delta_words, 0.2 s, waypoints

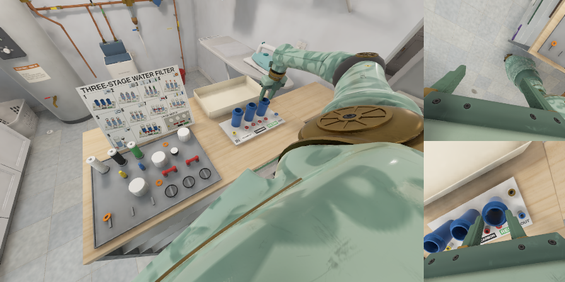R 285 451 637, -3 100 9, 97 1 25, 44. L -527 242 -196, 0 100 0, 73 0 69, 110. Base. Head -43 52. Camera 576, 0 79 61, 100 0 0

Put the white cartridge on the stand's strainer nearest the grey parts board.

R left 6 up 5 near 3 tipaway 0 L right 0 E500500
